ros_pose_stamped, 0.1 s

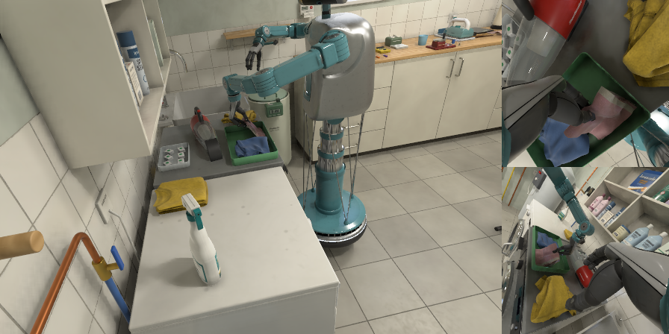R 396 -200 1120, 14 28 -95, 43 85 32, 78, tips 15 0 125, 21 93 125, 4 93 125. L 444 97 928, -65 -7 -76, -74 -16 65, 0, tips 15 -38 125, 21 -51 126, 5 -49 126. Base. Camera 300 1499 1555, 9 -84 -53, -99 -4 -10
right_pose: {position: {x: 0.3962, y: -0.1997, z: 1.1199}, orientation: {x: 0.230, y: 0.960, z: 0.156, w: 0.037}}
right_gripper: {position: 0.0781}
right_thumb: {thumb_x: 0.0149, thumb_y: 0.0004, thumb_z: 0.1247}
right_index: {index_x: 0.0212, index_y: 0.0935, index_z: 0.1250}
right_middle: {middle_x: 0.0043, middle_y: 0.0933, middle_z: 0.1253}
left_pose: {position: {x: 0.4442, y: 0.0972, z: 0.9282}, orientation: {x: 0.723, y: -0.597, z: -0.242, w: 0.248}}
left_gripper: {position: 0.0000}
left_thumb: {thumb_x: 0.0152, thumb_y: -0.0384, thumb_z: 0.1251}
left_index: {index_x: 0.0210, index_y: -0.0514, index_z: 0.1259}
left_middle: {middle_x: 0.0051, middle_y: -0.0487, middle_z: 0.1263}
base: {forward: 0.0000, left: 0.0000, turn_left: 0.000}

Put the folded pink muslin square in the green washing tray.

right_pose: {position: {x: 0.3962, y: -0.1996, z: 1.1199}, orientation: {x: 0.230, y: 0.960, z: 0.156, w: 0.037}}
right_gripper: {position: 0.0778}
right_thumb: {thumb_x: 0.0152, thumb_y: 0.0009, thumb_z: 0.1247}
right_middle: {middle_x: 0.0044, middle_y: 0.0930, middle_z: 0.1252}
left_pose: {position: {x: 0.4531, y: 0.0992, z: 0.9205}, orientation: {x: 0.719, y: -0.595, z: -0.250, w: 0.259}}
left_thumb: {thumb_x: 0.0163, thumb_y: -0.0567, thumb_z: 0.1182}
left_index: {index_x: 0.0196, index_y: -0.0369, index_z: 0.1198}
left_middle: {middle_x: 0.0048, middle_y: -0.0417, middle_z: 0.1220}
